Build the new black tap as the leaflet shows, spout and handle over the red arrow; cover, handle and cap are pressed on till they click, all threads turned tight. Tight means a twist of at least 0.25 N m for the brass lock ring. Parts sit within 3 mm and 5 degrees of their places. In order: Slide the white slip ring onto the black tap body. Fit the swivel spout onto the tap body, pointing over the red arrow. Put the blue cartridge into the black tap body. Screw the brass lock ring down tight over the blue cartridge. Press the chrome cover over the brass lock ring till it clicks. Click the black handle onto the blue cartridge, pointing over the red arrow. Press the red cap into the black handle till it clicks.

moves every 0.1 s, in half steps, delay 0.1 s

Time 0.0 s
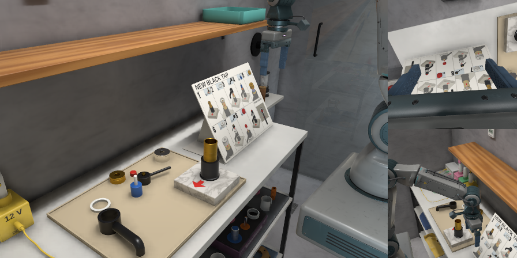C525 R565566504500600500432500427110e601480428

hold
B503500506
B511500521
B520501540
R496502500 B525501551
B523501547
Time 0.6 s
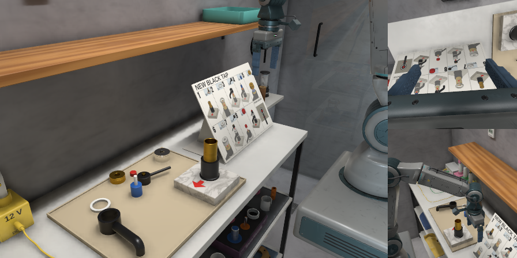C525 R551566502500600500438500421110e594480430

B515501529
hold
R503498501
hold
hold
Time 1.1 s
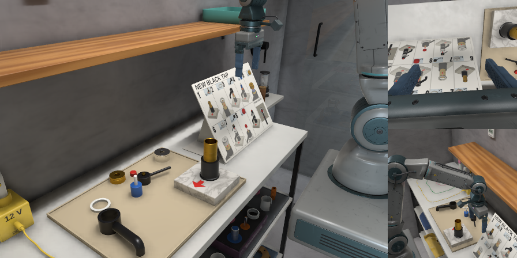C525 R544566500500600500442500418110e590480430

hold
hold
R480512485500500500469
R457526469
R427542448
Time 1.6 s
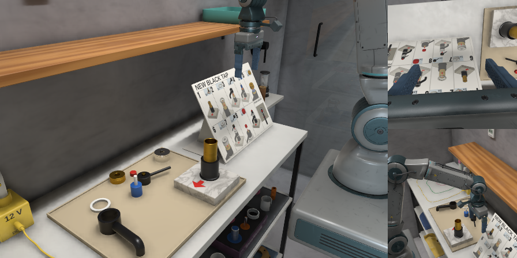C525 R540568498500600500442500418080e589480430

R410550434
R400558423
R396558420
R398558420
R400556419
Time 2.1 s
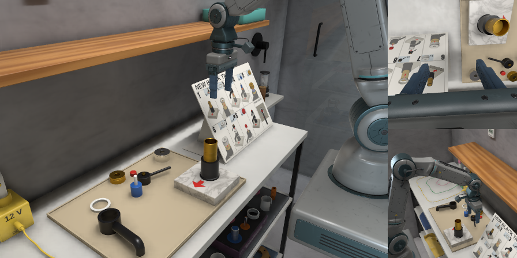C525 R516582479500600500442500418079e576484429

R401558416
R401558416
R400558419
R400558419
R398558419501500502500e420548471
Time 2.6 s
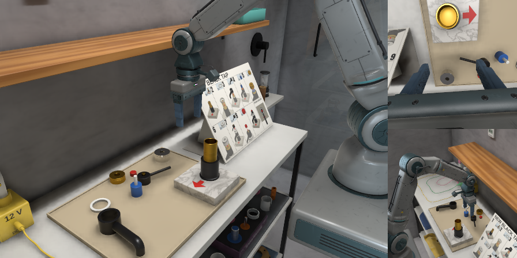C525 R491596459501600500442500418079e558492426

R398558419e420554467
R397558422
R395556426
R390554430
R385552433
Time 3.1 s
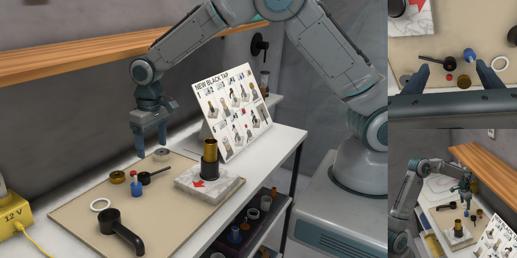C525 R465611439500600500442500418079e538508418

R383552440
R384550446
R396548456
R411546466
R440542480
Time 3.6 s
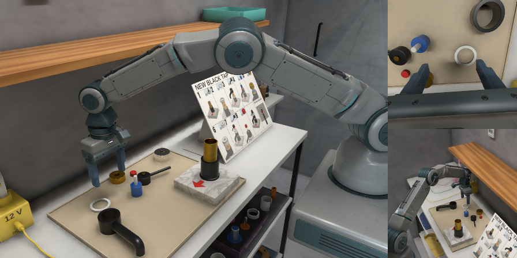C525 R438623426501600500442501418079e520535415

R466536489
R486520498
hold
hold
hold
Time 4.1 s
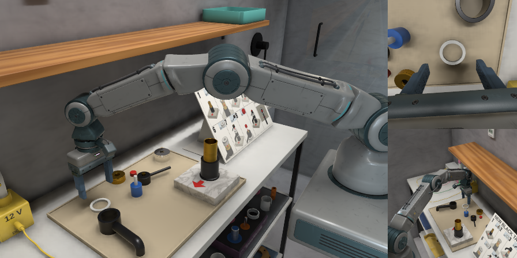C525 R434628425500600500442500418079e517543415

hold
hold
R505530497
R508556494
R507558492
R502534495
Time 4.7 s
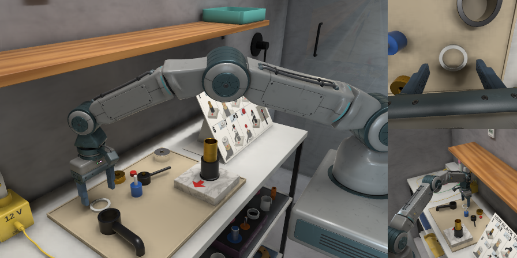C525 R435636424500600500442500418079e517546414

R502526499
R500528500
R500524500
R500514500
hold
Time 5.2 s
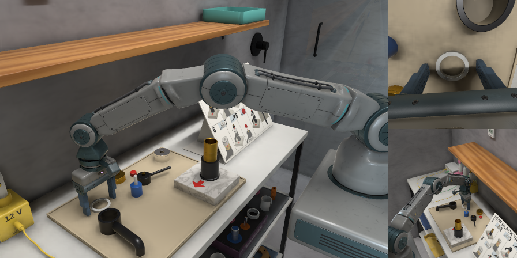C525 R435642424500600500442500418079e516549414

hold
hold
R502498499500500500464
hold
hold
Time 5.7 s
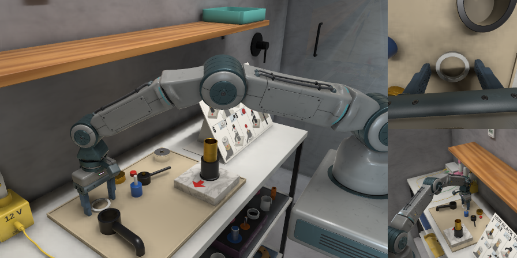C525 R435642424500600500442500418054e516549414

hold
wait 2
R508476503
R519448507
R544420515
R570410522
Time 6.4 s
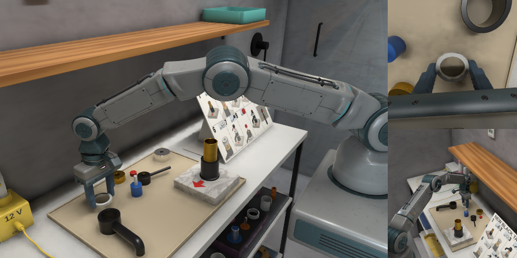C525 R439634425500600500442500418054e519539414

R592410532
R604418538e573378501
R612428541
R614432541
R615434543
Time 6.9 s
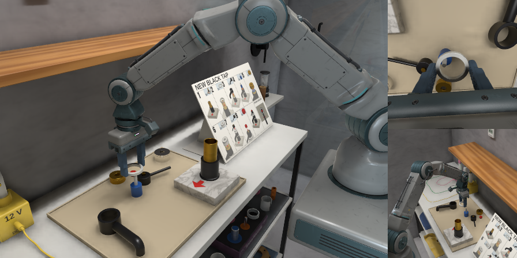C525 R464614434499600500442500418054e537509415

R615434543
R613434542
R614434541
R615442543
R618456544
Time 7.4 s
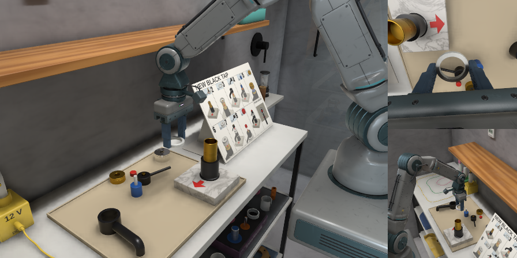C525 R492598444499600500442500418054e561490419

R607480540
R591502535
R559520523
R533528513
R511520506
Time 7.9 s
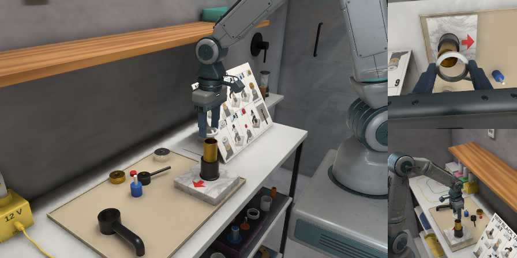C525 R511598451500600500442500418054e574484422

R504508503
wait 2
R500500500
R501508502
R503520505
R501528506
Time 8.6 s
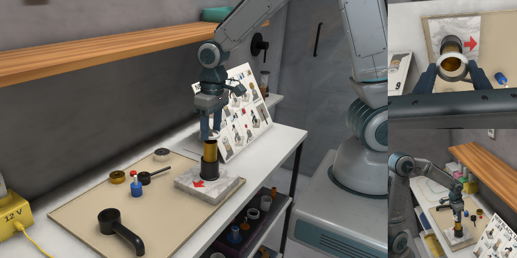C525 R512600452500600500442500418054e572485422

R500522504
R501514502
R500508500
R500506500
hold
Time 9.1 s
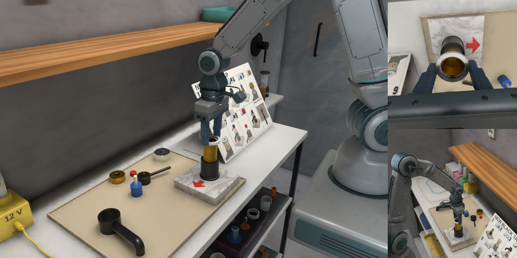C525 R512605452500600500442500418054e569486423

hold
hold
R500514500
R502532499
R502548499
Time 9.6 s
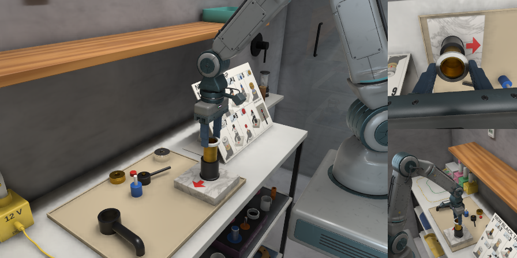C525 R512608452500600500442500418054e568487423

R500550500
R501546502
R500540500
R500528500
R500518500
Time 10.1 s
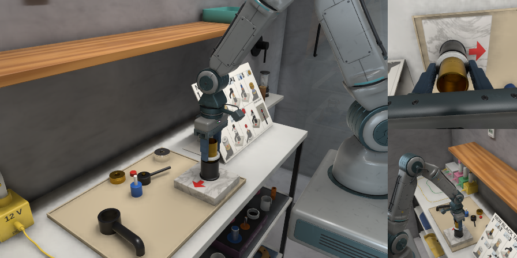C525 R512619452500600500442500418054e560491425

hold
hold
hold
R500500500500500500515
hold
hold
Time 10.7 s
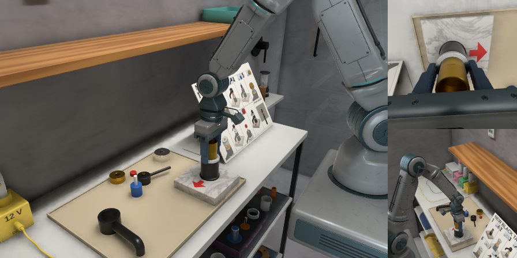C525 R512619452500600500442500418069e560491425

hold
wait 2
R500474500
R500446500
R500424500
R499422498
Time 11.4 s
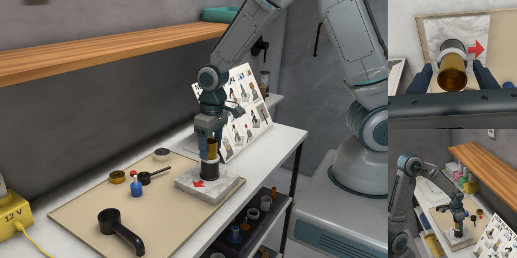C525 R512611452500600500442500418069e566488424

R481430487
R459444468500500500510
R426470446e475508474
R405494430e445524468
R394518419
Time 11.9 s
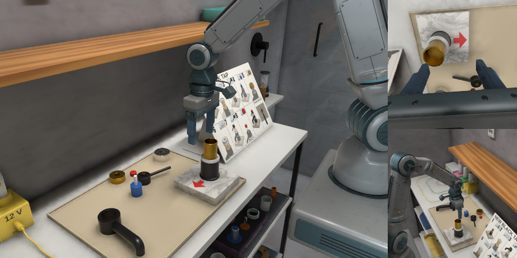C525 R500599443500600500442500418079e566487418

R391530418
R394538419
R394540419
R396544419
R394544419
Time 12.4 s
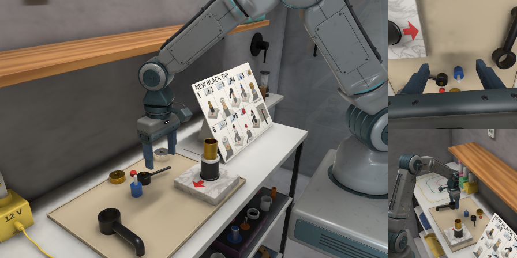C525 R473608422500600500442501418079e546501410

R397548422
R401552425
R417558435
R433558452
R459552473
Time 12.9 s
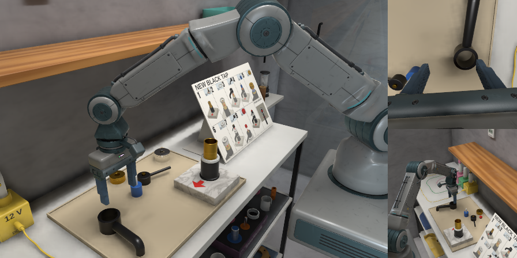C525 R451622405501600500442501418079e529522403

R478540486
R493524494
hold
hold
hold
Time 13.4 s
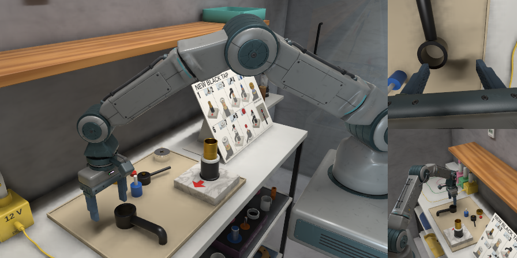C525 R448627403500600500442500418079e526527402

hold
hold
R521494512
R540494523
R547506529
R535528523
